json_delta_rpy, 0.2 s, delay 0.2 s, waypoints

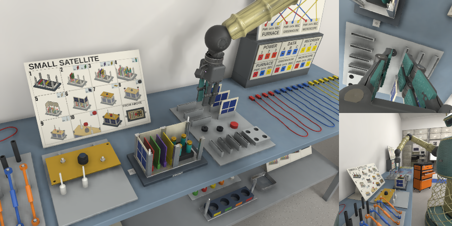R 682 -260 971, 0 0 -100, 89 -46 0, 24. Camera 333 580 1518, 42 -70 -57, -82 -56 9

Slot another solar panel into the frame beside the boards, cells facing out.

{"arm": {"position": {"x": -21.1, "y": -95.5, "z": -0.5}, "rotation": {"roll": -0.5, "pitch": 0.3, "yaw": 0.0}}}
